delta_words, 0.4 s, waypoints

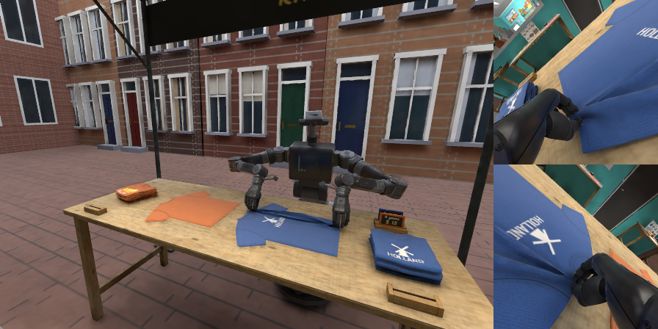R 49 528 1181, 0 100 0, -43 0 -90, 0, tips 16 44 121, 19 60 125, 3 59 125, -13 54 122, -28 55 109. L 432 527 1001, 0 100 0, 43 0 90, 0, tips 19 -47 121, 20 -61 126, 5 -56 124, -13 -53 122, -27 -55 109. Base. Camera 545, 0 22 98, 100 0 0

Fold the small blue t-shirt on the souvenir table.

R left 8 up 29 near 11 ccw 1 close 1t505534479i501475489m502488494r500500500l500500500 L left 4 up 29 near 13 tipaway 0t503468479i500526488m500510495r500500500l500500500 B500500500
